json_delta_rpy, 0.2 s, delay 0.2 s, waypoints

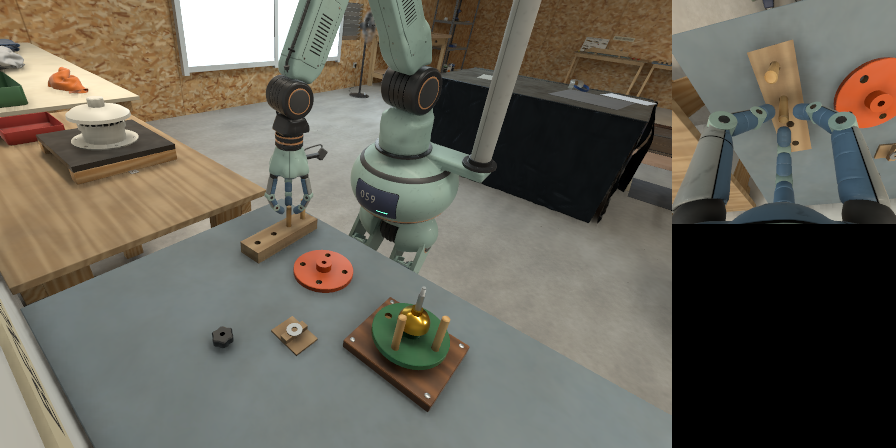R 351 -63 887, 0 0 -100, 66 75 0, 25, tips 0 -20 146, 18 10 146, -18 10 147. Base. Camera 846 460 1312, -67 -51 -55, -65 76 9

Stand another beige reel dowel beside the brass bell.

{"arm": {"position": {"x": 0.0, "y": 0.0, "z": -10.0}, "rotation": {"roll": 0.0, "pitch": -0.1, "yaw": 0.0}, "grip": 0.08, "thumb": {"thumb_x": 0.0, "thumb_y": 6.8, "thumb_z": 0.0}, "index": {"index_x": -6.2, "index_y": -4.2, "index_z": 0.2}, "middle": {"middle_x": 7.3, "middle_y": -4.7, "middle_z": 0.2}}, "base": {"forward": -0.5, "left": -0.2, "turn_left": 0.0}}
